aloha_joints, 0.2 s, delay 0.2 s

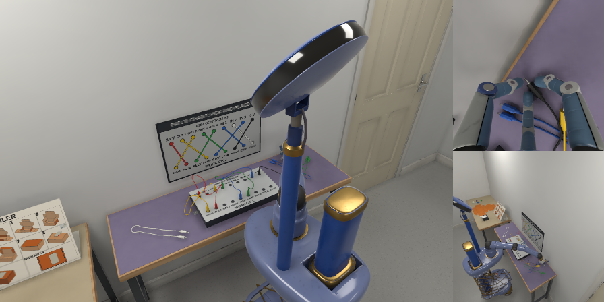R joints 46 81 -12 34 35 52 119, 581 -495 17, 39 -3 -92, -92 5 -39, 22, tips 0 -19 146, 19 9 145, -16 8 146. Torso joints 593. Base. Camera -510 666 1157, 69 -45 -57, -58 -81 -6
[0.797, 1.415, -0.207, 0.594, 0.606, 0.912, 2.070, 0.16, 0.000, -0.019, 0.146, 0.019, 0.009, 0.145, -0.016, 0.008, 0.146, 0.593, 0.000, 0.000, 0.000]

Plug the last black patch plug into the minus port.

[0.796, 1.408, -0.208, 0.599, 0.606, 0.916, 2.071, 0.23, 0.000, -0.021, 0.146, 0.025, 0.015, 0.146, -0.020, 0.012, 0.147, 0.593, 0.000, 0.000, 0.000]
